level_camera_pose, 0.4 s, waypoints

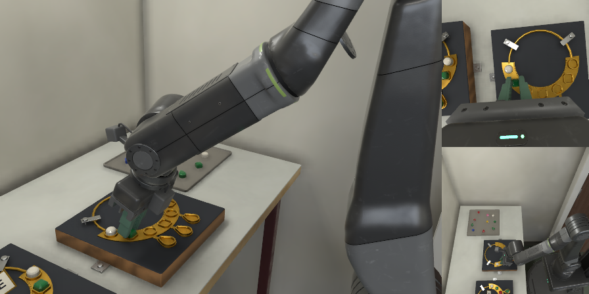R -137 433 602, -34 92 18, 47 0 88, 15. Base. Camera 1286, 2 42 91, 100 -5 0
R466608401466592518547500588015 B500500500

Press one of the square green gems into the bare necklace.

R466612401467593518547500588000
